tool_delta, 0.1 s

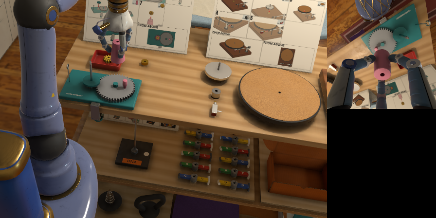R -86 781 1076, 0 100 0, -37 0 93, 35, tips 0 -24 147, 23 14 147, -22 13 146. Base. Camera 966, 5 69 72, 100 -8 0

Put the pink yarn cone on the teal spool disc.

R542522500500501500485t500509497i489493496m511494496
